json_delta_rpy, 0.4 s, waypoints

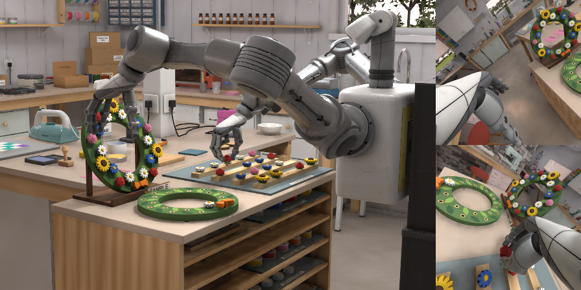R 626 -163 962, 0 -1 -100, 64 77 0, 21, tips 16 32 134, 26 69 135, 7 69 135, -11 46 61. L 523 498 1152, 0 0 -100, -100 0 0, 104, tips 9 10 133, 25 -112 135, 6 -113 135, -11 -113 131. Base. Camera -546 1704 1421, 53 -82 -19, -84 -54 1

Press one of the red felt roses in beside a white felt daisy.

{"right": {"position": {"x": -36.6, "y": 92.2, "z": -1.4}, "rotation": {"roll": 0.5, "pitch": 0.1, "yaw": 0.0}, "grip": 0.06, "thumb": {"thumb_x": 2.9, "thumb_y": 32.1, "thumb_z": -13.3}, "index": {"index_x": -2.7, "index_y": -16.6, "index_z": -5.9}, "middle": {"middle_x": -0.6, "middle_y": -15.4, "middle_z": -6.9}, "ring": {"ring_x": 0.1, "ring_y": -1.1, "ring_z": 0.9}}, "left": {"position": {"x": 0.2, "y": -0.8, "z": 0.3}, "rotation": {"roll": 0.0, "pitch": -0.1, "yaw": 0.0}}, "base": {"forward": -0.1, "left": 0.8, "turn_left": 0.0}}
